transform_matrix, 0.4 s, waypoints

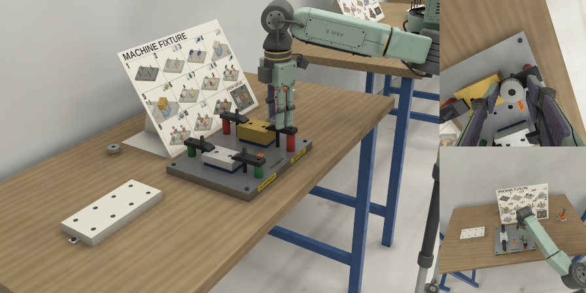R 433 507 106, 0 0 -100, -91 42 0, 42. Base. Camera -125 1436 581, 56 -69 -45, -80 -60 -6
matrix: -0.419 -0.908 0.000 0.433 -0.908 0.419 0.004 0.507 -0.004 0.002 -1.000 0.106; gripper: 0.042
base: 0.000 0.000 0.000

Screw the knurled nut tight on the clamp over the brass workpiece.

matrix: 0.432 -0.902 -0.004 0.433 -0.902 -0.432 0.002 0.507 -0.003 0.002 -1.000 0.106
